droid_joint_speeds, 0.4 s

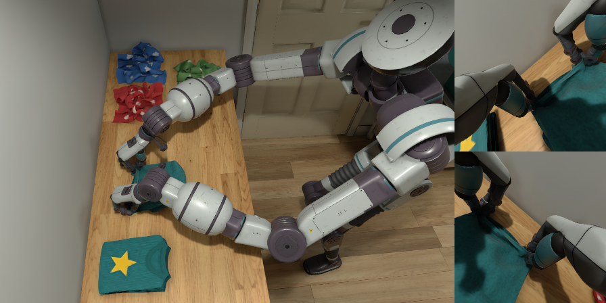R joints 87 31 -60 77 41 -64 35, 926 -154 822, 0 0 -100, 99 11 0, 0, tips 21 46 153, 29 63 155, 7 61 154. L joints 82 13 -43 68 32 -67 16, 950 22 822, 0 -1 -100, -95 31 -1, 0, tips 21 -49 153, 32 -63 154, 4 -59 153. Torso joints 425. Base. Camera 801 720 2019, -17 -59 -79, -98 20 5

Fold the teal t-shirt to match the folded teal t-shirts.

[0.01, -0.04, 0.02, -0.07, -0.11, 0.13, 0.01, 1.00, 0.000, 0.000, 0.000, 0.000, 0.000, 0.000, 0.000, 0.000, 0.000, 0.02, -0.01, 0.00, -0.04, -0.09, 0.14, -0.01, 1.00, 0.000, 0.000, 0.000, 0.000, 0.000, 0.000, 0.000, 0.000, 0.000, 0.000, 0.000, 0.000, 0.000]
